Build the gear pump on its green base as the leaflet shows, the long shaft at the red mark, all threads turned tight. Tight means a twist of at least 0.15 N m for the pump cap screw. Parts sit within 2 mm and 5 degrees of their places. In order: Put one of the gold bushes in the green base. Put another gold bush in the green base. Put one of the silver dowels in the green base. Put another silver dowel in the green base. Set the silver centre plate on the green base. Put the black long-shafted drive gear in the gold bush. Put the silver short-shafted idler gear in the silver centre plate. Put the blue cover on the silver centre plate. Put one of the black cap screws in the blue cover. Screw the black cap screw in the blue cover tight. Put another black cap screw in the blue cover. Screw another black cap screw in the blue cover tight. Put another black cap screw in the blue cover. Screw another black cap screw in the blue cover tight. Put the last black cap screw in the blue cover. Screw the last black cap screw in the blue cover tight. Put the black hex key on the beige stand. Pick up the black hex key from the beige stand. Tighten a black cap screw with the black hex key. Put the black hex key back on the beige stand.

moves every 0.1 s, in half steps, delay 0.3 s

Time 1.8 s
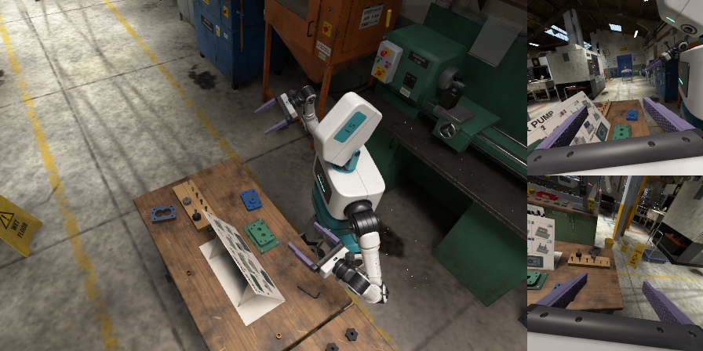C548 R503778581417551476465486593128e573811627 L545785430434507575575498566128e627843399

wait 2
L499500504501502498500
L494500511499506497500e487496487
L491500516497508495500e475494479
L489500522494510492500e469490471
L489502528493512489500e463484465
L488504532492514487500e459478459
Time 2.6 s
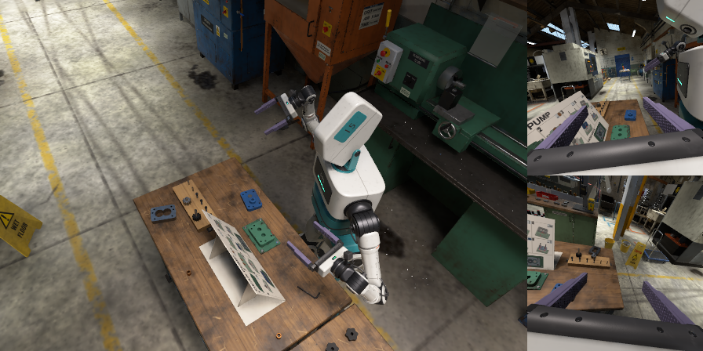C548 R503778581417551476465486593128e573811627 L544785431436509577577497564128e625842398

L485508533488514484500e454470455
L483512532486512479500e450462452
L484516530482510477500e451454450
L486522525479506474500e453446449
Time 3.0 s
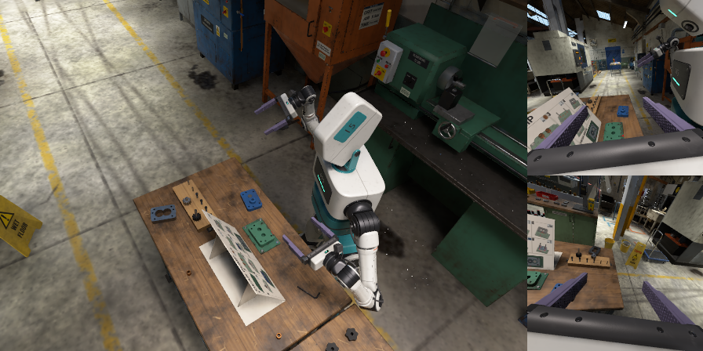C548 R503778581417551476465486593128e573811627 L542786438446519582582493556128e617839390

L484528516475502473500e458438448
L483534507471496472500e464430450
L483536494470490469500e471422455
L484538478470482469500e481418460
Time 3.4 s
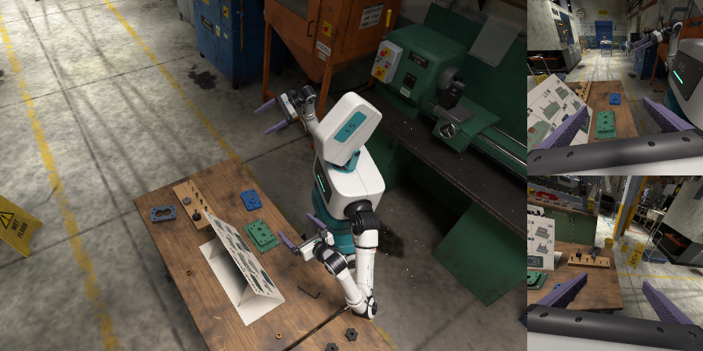C548 R503778581417551476465486593128e573811627 L538790444457541581584485552128e606828379

L485538463468476471500e491418463
L485536449469468473500e504416470
L488532433470462476500e516420476
L492528422472458476500e525422481
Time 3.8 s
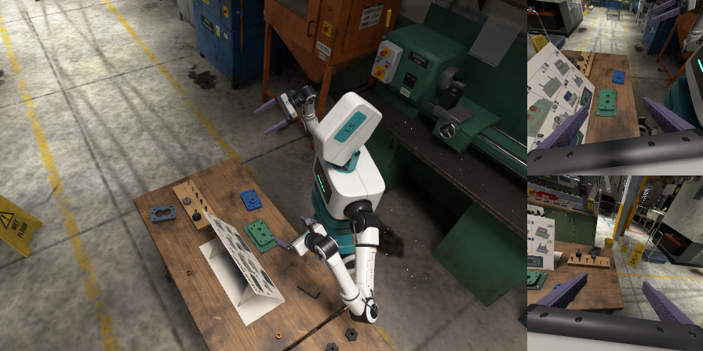C548 R503778581417551476465486593128e573811627 L534799441463568564574479564128e600811368

L496522415475454479500e534428486
L504518411478452482500e540436492
L509514408482452486500e544446495
L513508409485452489500e547456498
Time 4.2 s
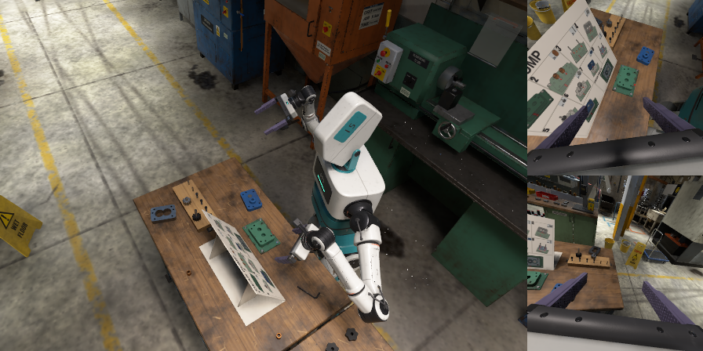C548 R503778581417551476465486593128e573811627 L532806426464586535547484587128e602793363

L520506414487454489500e545466504
L523504423490458492500e542470505
L524504432492462493500e541476505
L525504443493468496500e534484505
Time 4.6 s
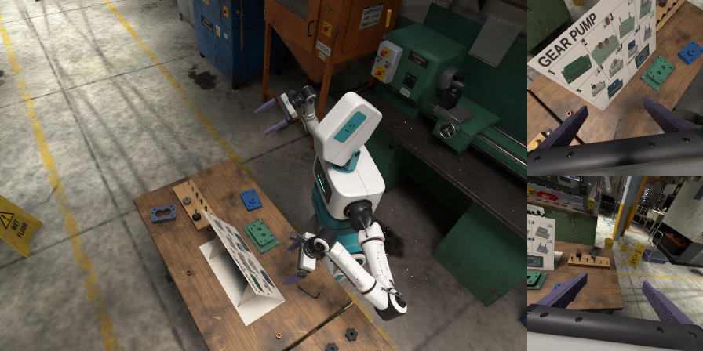C548 R503778581417551476465486592128e573811627 L534808405465593510510493599128e612780362

L521502454497472497500e528492503
L516500465499478497500e520498502
L512502477498486499500e511498504
L508502488498494499500
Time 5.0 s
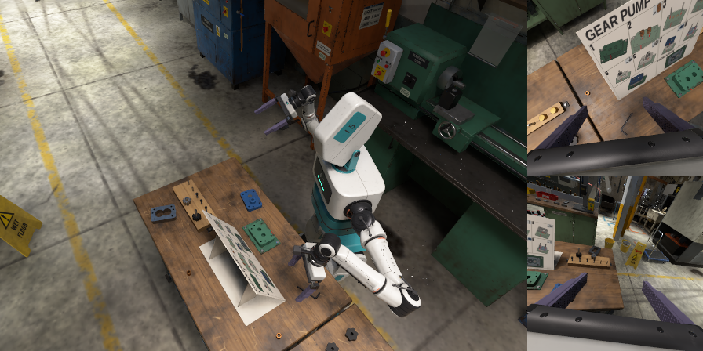C548 R503778581417551476464486592128e573811628 L539809391469595495482499598128e622775363

hold
hold
hold
L513506487500502513500
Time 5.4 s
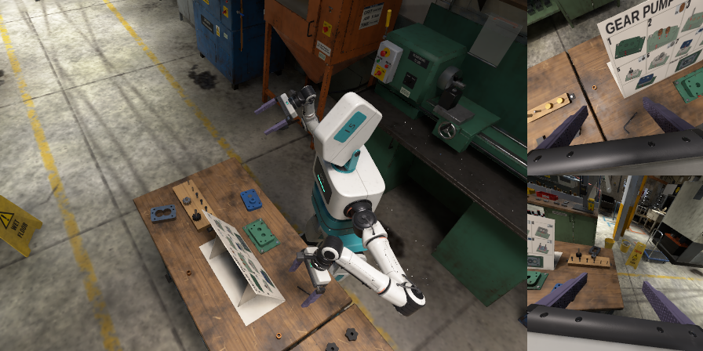C548 R503778581417551476465486592128e573811627 L542809387470595492473499596128e625774364

L524518470502502526460
L521546454503502530460
L502576442503500524460
L475590435502500507500
L453592432499500491460
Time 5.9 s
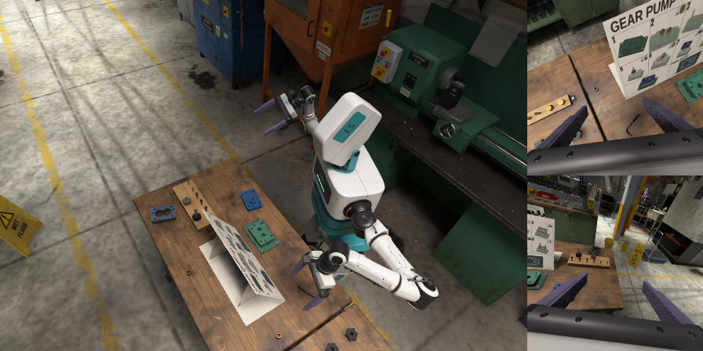C548 R503778581417551476464486592128e573811627 L544812383461592493474497596128e641769370

L441592437497498482460
L438588444497498478460
L449582456496498480500
L464572467496498486500
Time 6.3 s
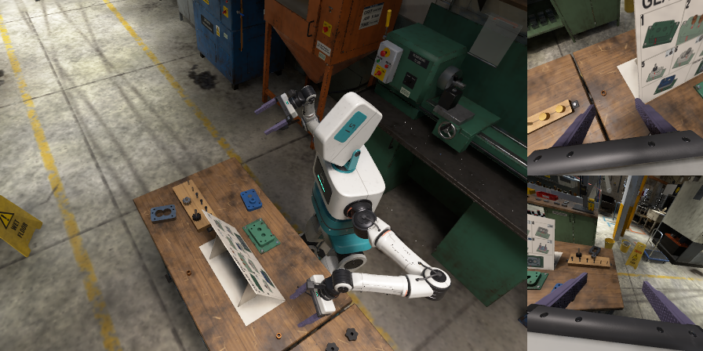C548 R503778581417551476464486592128e573811627 L540830370455589494475494597085e645768373

L479558481496498492500
L489542490497498497500
L495522496
L500508500
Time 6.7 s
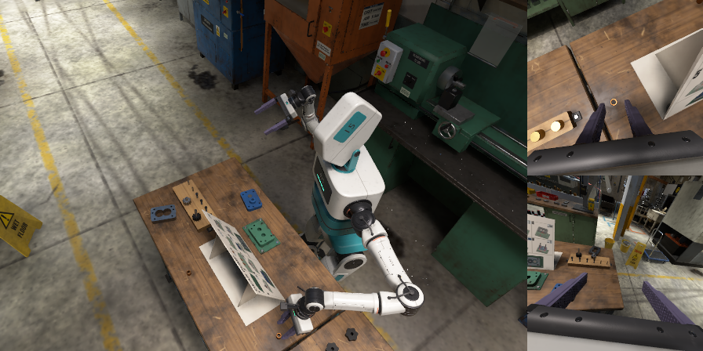C548 R503778581417551476464486592128e573811627 L529848360469595493473499596045e625776364

hold
hold
L500510500
L501520503
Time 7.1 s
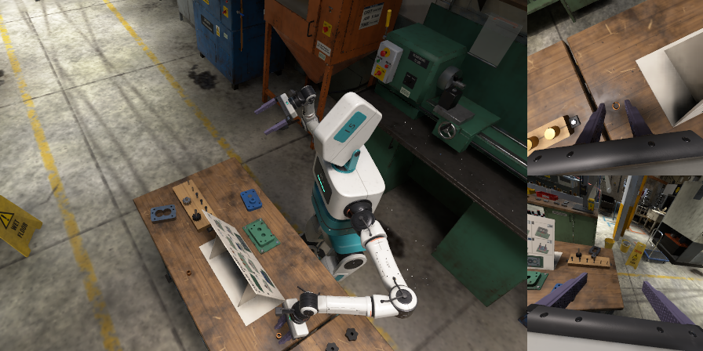C548 R503778581417551476465486593128e573811627 L527854358470595491473500596045e622777363

L501522503
L499518502501502498500
hold
L500504500500500500500
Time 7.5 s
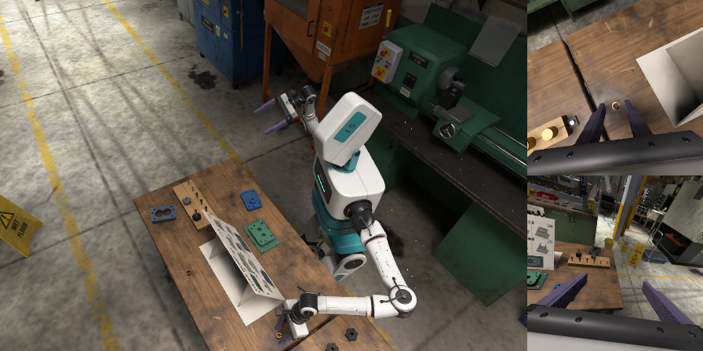C548 R503778581417551476465486592128e573811627 L528856358470595491473501596045e621778363

hold
hold
L500500500500500500465
hold
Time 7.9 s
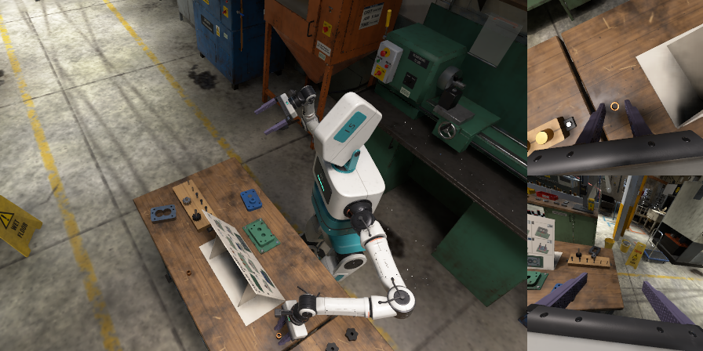C548 R503778581417551476465486592128e573811627 L527859359471595492473500596045e621778363

hold
hold
hold
hold
hold
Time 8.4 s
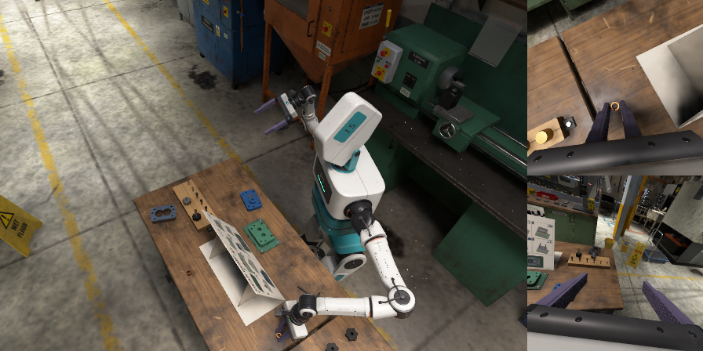C548 R503778581417551476465486592128e573811627 L527859359471595491473500596019e621778363

hold
L500470500
L500438500
L499414504
L499402508500502500500
L501396511
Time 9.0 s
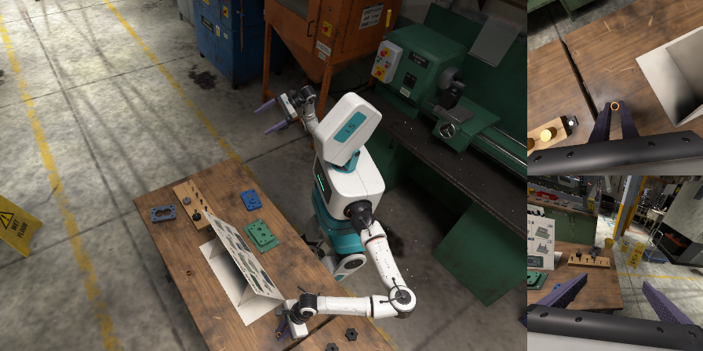C548 R503778581417551476465486592128e573811627 L527854359470595491473501596018e621778363

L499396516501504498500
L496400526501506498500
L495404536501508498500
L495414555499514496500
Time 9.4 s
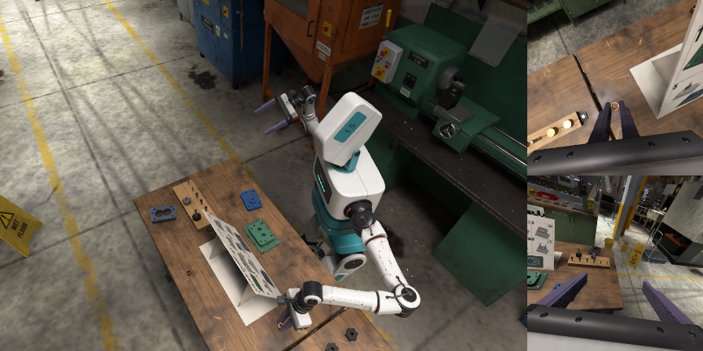C548 R503778581417551476465486593128e573811627 L528832361470595492474500597018e623776363

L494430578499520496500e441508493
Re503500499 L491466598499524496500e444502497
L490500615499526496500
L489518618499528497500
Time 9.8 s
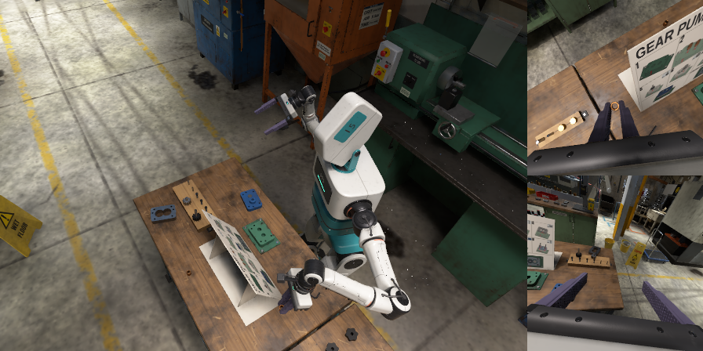C548 R503778581417551476465486593128e573811627 L527812371471596494483501599018e614778362

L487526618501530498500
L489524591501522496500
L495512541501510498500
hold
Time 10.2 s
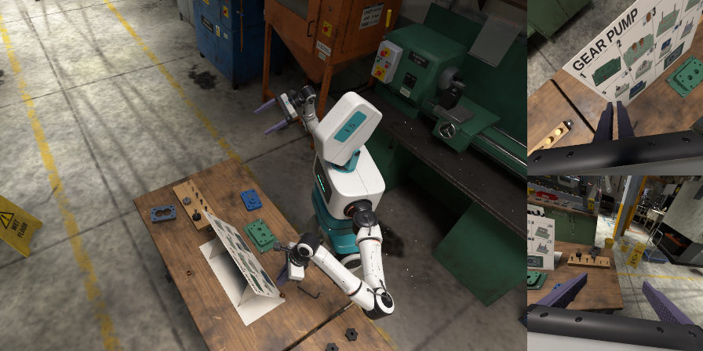C548 R503778581417551476465486593128e573811627 L524811396473596498504503600009e602780362

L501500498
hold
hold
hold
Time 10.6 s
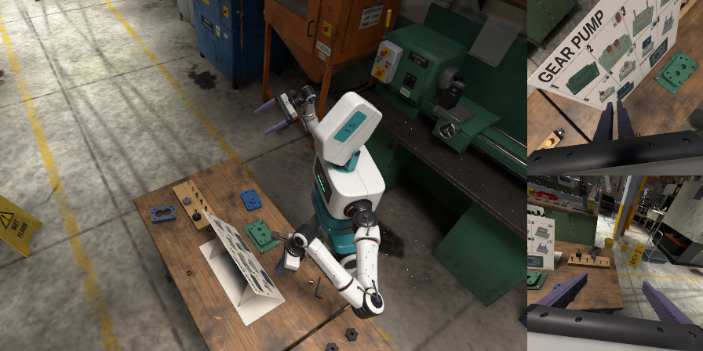C548 R503778581417551476465486592128e573811627 L523814404474596500511503599009e594781362

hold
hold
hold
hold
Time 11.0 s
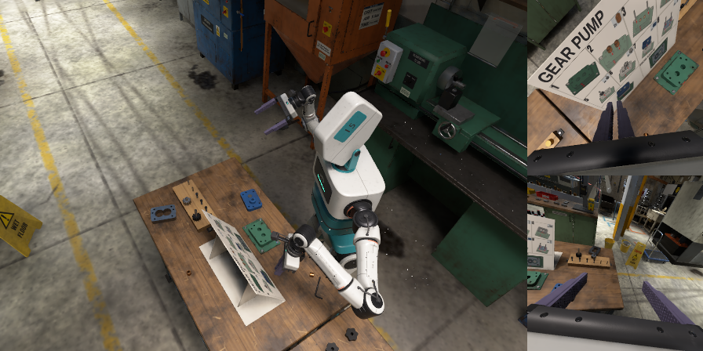C548 R503778581417551476465486592128e573811627 L523814404474596500511503599009e594781362

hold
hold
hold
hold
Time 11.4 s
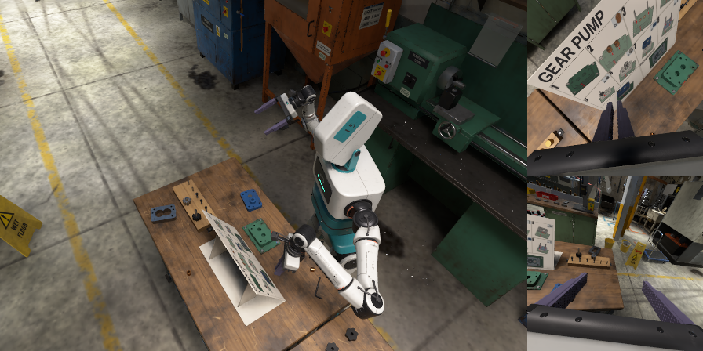C548 R503778581417551476465486592128e573811627 L523814404474596500511503599009e594781362

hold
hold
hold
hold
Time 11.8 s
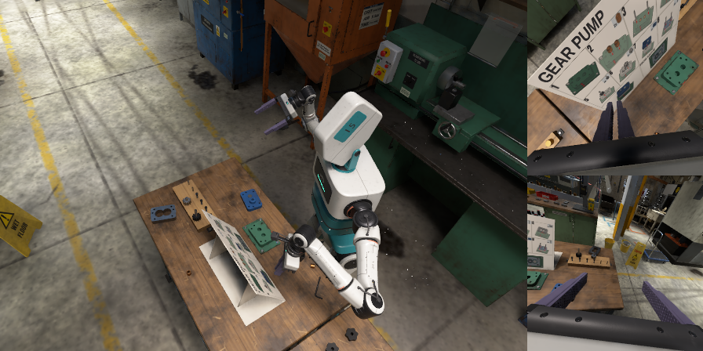C548 R503778581417551476465486592128e573811627 L523814404474596500511503599009e594781362

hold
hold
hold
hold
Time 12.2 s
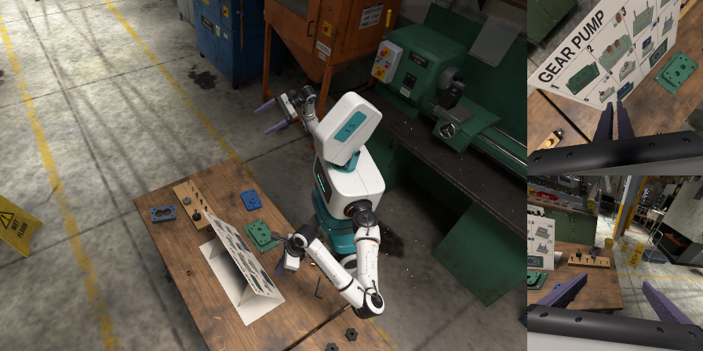C548 R503778581417551476465486592128e573811627 L523814404474596500511503599009e594781362

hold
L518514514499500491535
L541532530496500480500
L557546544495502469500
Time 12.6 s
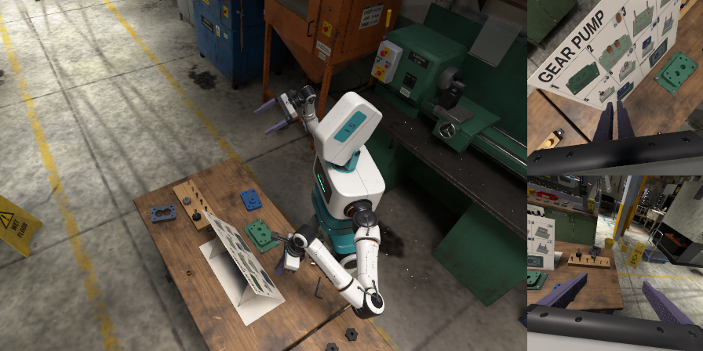C548 R503778581417551476465486592128e573811627 L523814404473596500511503599009e594781362

L569554554498502461500e457500509
L578560559497502459500e456486511
L579560560495502458500e449484515
L579560561497500457500e446490518
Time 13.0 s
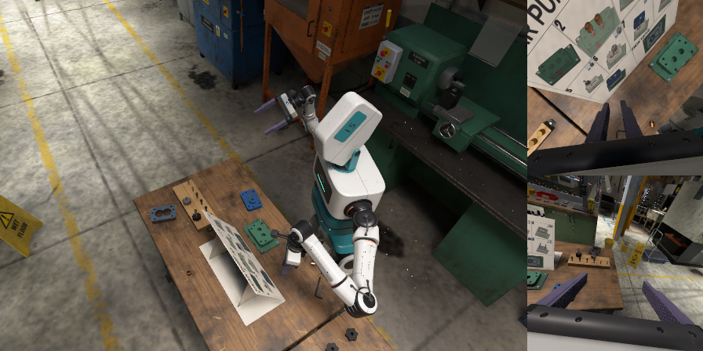C548 R503778581417551476465486593128e573811627 L533822412491600498512503599036e589783363

L575560560498500460500e445496520
L569558554497500463500e446508523
L562552548498500466500e450522526
L548546539500500473500
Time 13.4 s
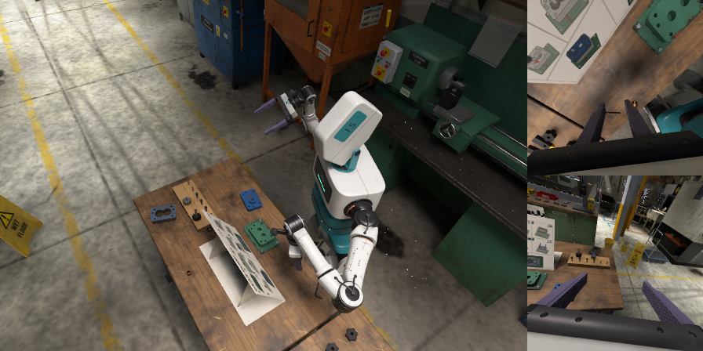C548 R503778581417551476465486593128e573811627 L551835426523597494514502599044e578780367

L536542526500500481500
L524536518500500487500
L515528513501502492500
L506516506
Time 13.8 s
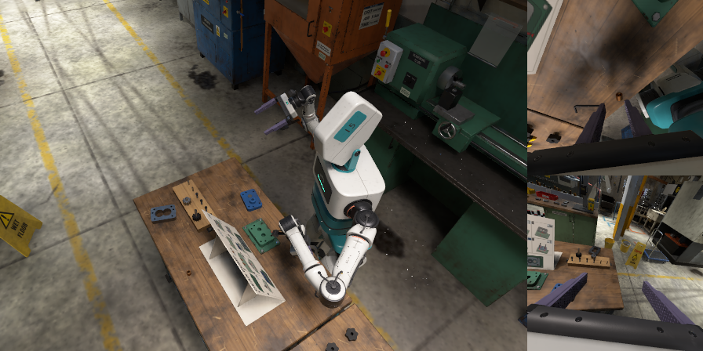C548 R503778581417551476465486593128e573811627 L563847435545589492515501599044e567784372

hold
hold
hold
L501518498500502500500
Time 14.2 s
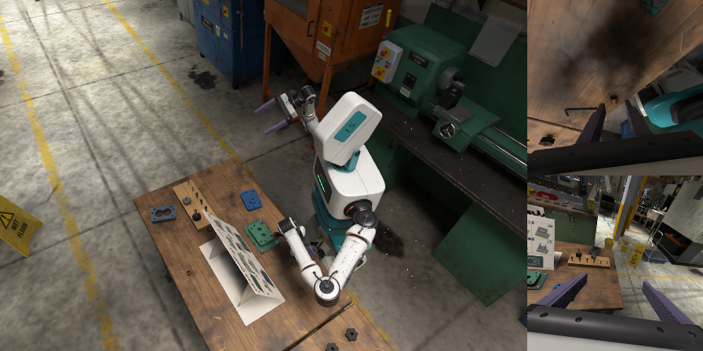C548 R503778581417551476465486592128e573811627 L566852437550586492516500599044e564789375

L501536498499506502500
L500534500
L500524500502502501500
L501514498
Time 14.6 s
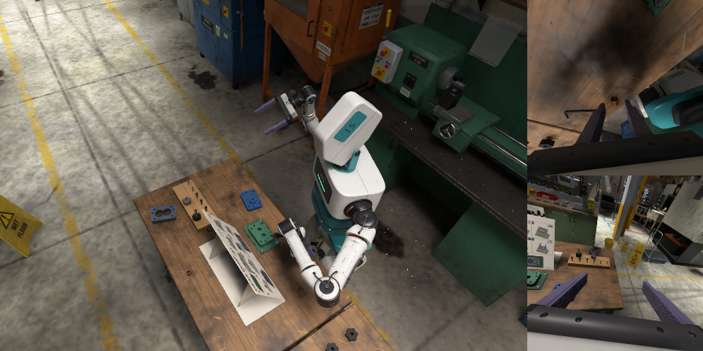C548 R503778581417551476465486592128e573811627 L566855437550586491517500599044e564789375

hold
hold
L500500500500500500460
L500500500500500500460
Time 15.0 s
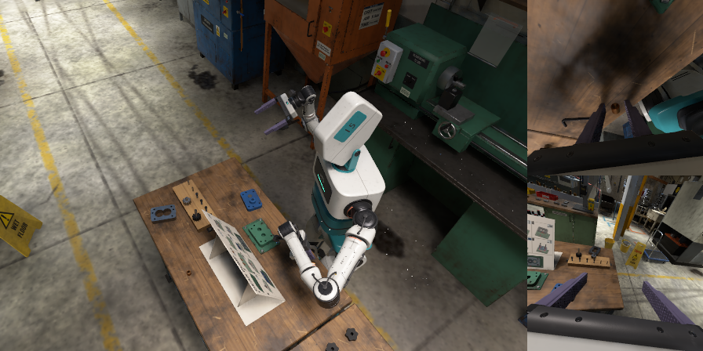C548 R503778581417551476465486592128e573811627 L566859437549587491518500598044e564792375

L500500500500500500460
hold
L500500500500500500476
hold
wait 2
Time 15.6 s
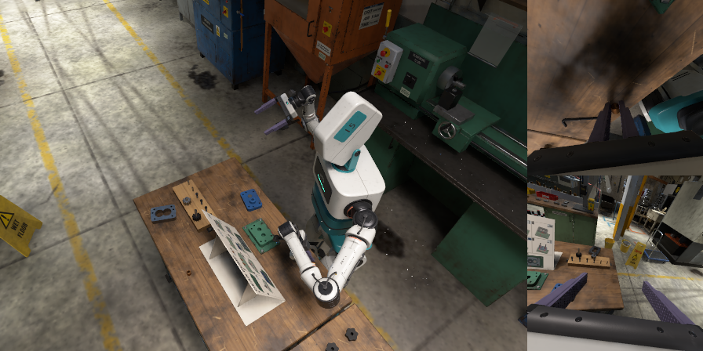C548 R503778581417551476465486592128e573811627 L566859437549587491518500598018e564792375

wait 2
L492474506503502503500
L481450513510504509500
L457448530526510523500
L430456547540518538500
L417468555546522546500
L414480558545522548500
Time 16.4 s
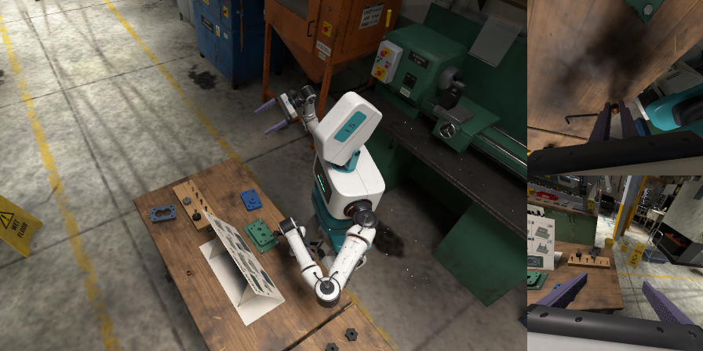C548 R503778581417551476465486593128e573811627 L563852439543590495521495598018e564789374

L414486558542520552500
L414488558541520555500e547506479
L414488558540522557500
L414488558538520559500
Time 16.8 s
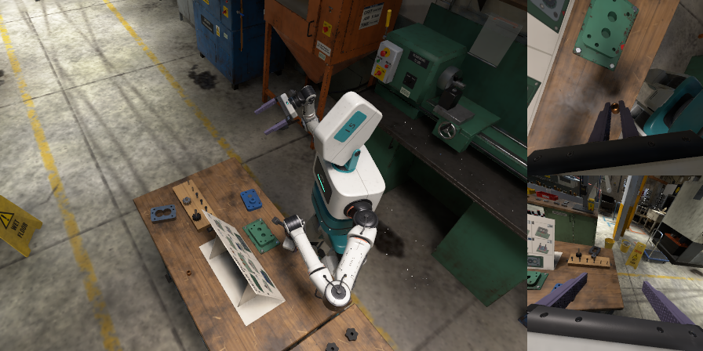C548 R503778581417551476464486592128e573811627 L545846452511597523543475587018e571787370

L414488556535518562500
L417490555531516560500
L426496547526512555500
L437504538522510549500
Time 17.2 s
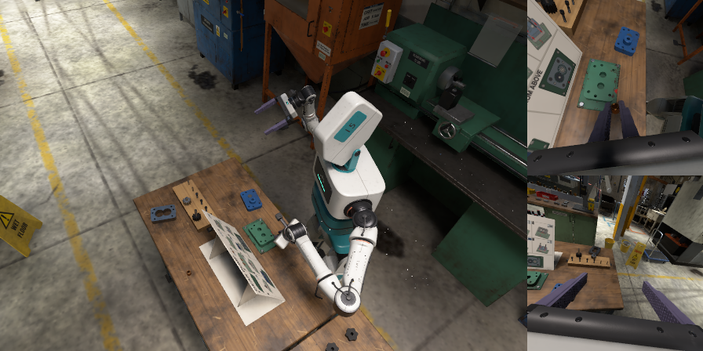C548 R503778581417551476464486592128e573811627 L525843464477583550567476570018e579790367

L455512529517506539500
L467520523512504527500
L481528515507502517500
L492530506
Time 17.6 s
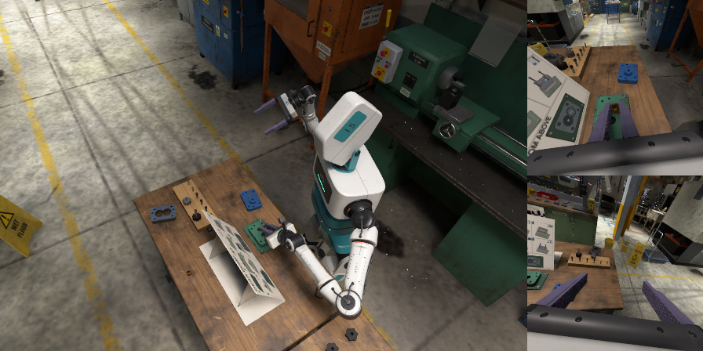C548 R503778581417551476464486592128e573811627 L510842474454558567579494560018e584798367

L499518502501500503500
hold
hold
L500502500
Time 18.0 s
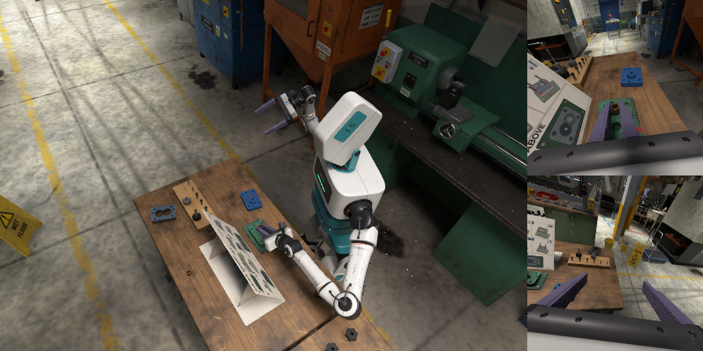C548 R503778581417551476464486592128e573811627 L506847477449550570581500559018e584804369

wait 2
L498502499
L497506501
L497508501
L497510501
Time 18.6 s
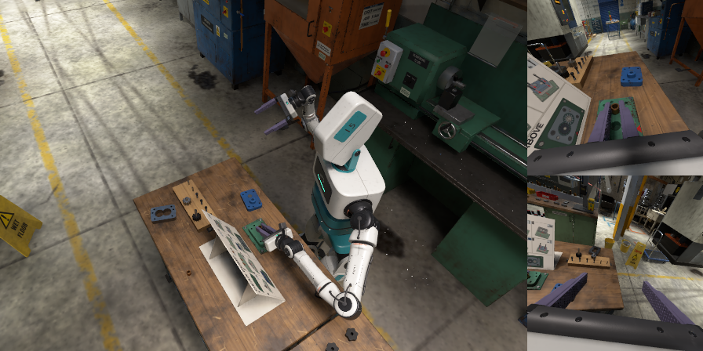C548 R503778581417551476465486592128e573811627 L506848477449550570581500559018e584805369

L498508499
L500500500
hold
hold
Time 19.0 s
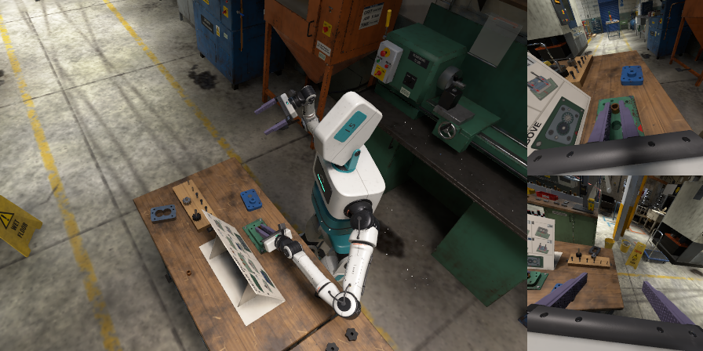C548 R503778581417551476465486592128e573811627 L506849477449549570581500559018e584806370

hold
hold
hold
L500500500500500500510
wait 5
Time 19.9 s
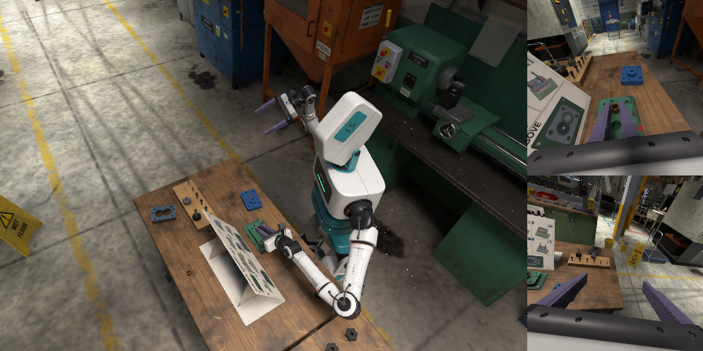C548 R503778581417551476465486593128e573811627 L506849477449550570581500559018e584806370

hold
hold
R492518485493496496500 L500474494498496493500
R481538469485490489460 L501446485495490484500
R474566458480486485460 L499430472489478469500
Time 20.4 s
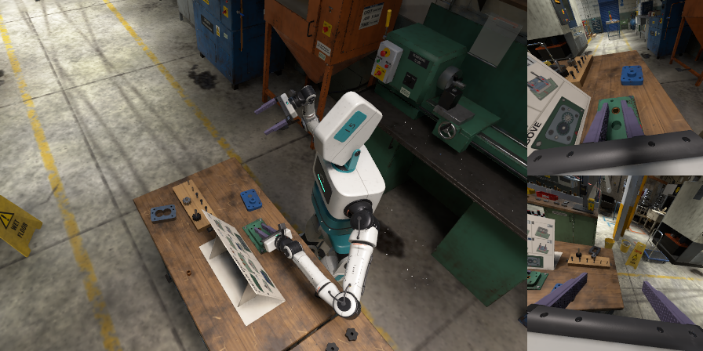C548 R503778581417551476465486592128e573811627 L506849477449550570581500559028e584806370

R472588451478484484460 L499426458483464456500
R474596445476484484500 L500430448480454451500e436438509
R476598439476482482460 L501436444479450453500e426436522
R480594432481482481460 L502438442476446458500e421436531
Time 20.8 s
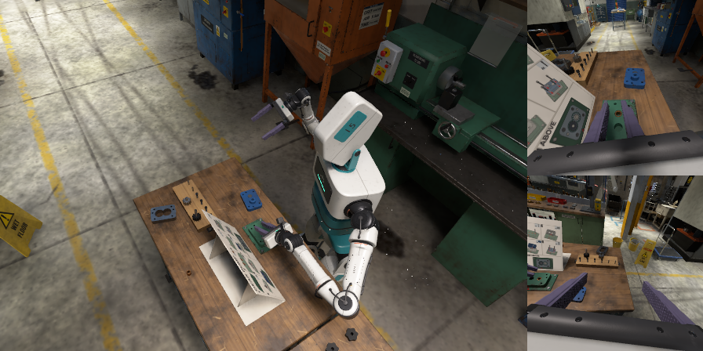C548 R499786575423554465458498591128e575816625 L505839473450559563574493566028e581801369

R485588424483482480460 L504440442474442464500e422428538
R492580413488480479475 L503440444476442471500e429430544
R499572405492480479500 L502446448476448477500e441440546
R506560397497480478500 L502460461480460483500e459450537
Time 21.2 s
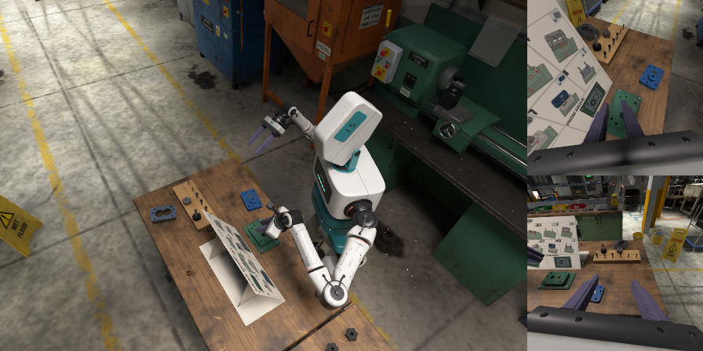C548 R494808561437556446447520583065e581827619 L506825461456583533540485590028e566787373

R513548395501482477500 L502474475487472489500e481452521
R518534407509488480500 L500486487493486496500
R519522422514492483500e410458500
R518514432515494486500e407492470
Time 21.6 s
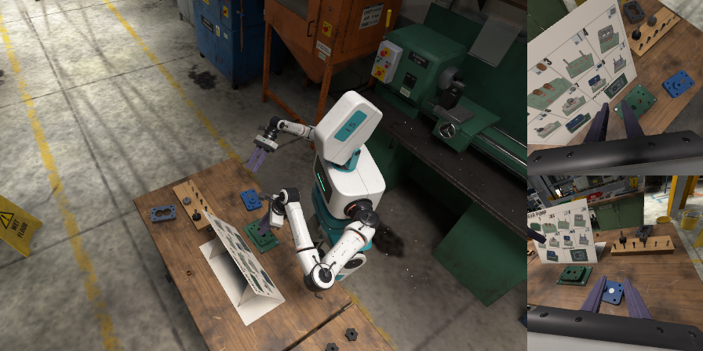C548 R493824540456561434440535572040e575824620 L507813451465594503501497600028e554774381

R513502441516500488500
R510488449520504490500
R509482454522504490500
R507478460524506491500
